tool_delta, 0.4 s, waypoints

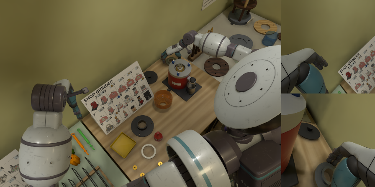R 139 1181 1027, 0 100 1, -99 0 13, 96, tips 21 0 153, 33 116 155, 9 116 154. L -342 699 411, 0 100 0, 45 0 -89, 119, tips 21 14 152, 30 -130 154, 6 -130 154. Base. Camera 1208, -7 85 53, 100 9 0

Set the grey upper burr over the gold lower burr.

R500500500500500500486t500505500i500492500m500491500 L500499500 B500500500
